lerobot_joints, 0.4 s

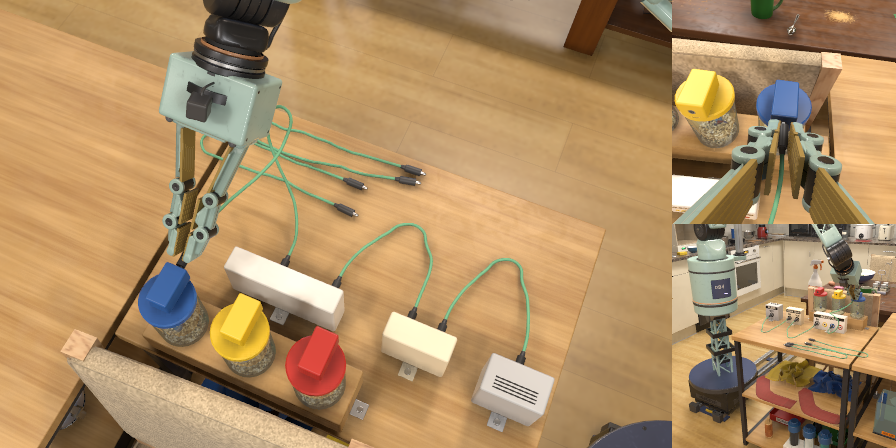R joints -15 61 79 51 62 44, 822 450 952, -31 64 -71, 90 44 0, 11. Torso joints 229. Base. Camera 380 520 1795, 36 -25 -90, -63 -78 -3
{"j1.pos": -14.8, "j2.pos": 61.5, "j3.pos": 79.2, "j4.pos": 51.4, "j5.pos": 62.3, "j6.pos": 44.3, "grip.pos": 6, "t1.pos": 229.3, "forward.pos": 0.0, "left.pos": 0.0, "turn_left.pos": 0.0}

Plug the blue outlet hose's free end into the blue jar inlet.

{"j1.pos": -15.2, "j2.pos": 61.7, "j3.pos": 79.4, "j4.pos": 52.4, "j5.pos": 62.6, "j6.pos": 43.9, "grip.pos": 0, "t1.pos": 229.3, "forward.pos": -0.1, "left.pos": 0.2, "turn_left.pos": 0.1}
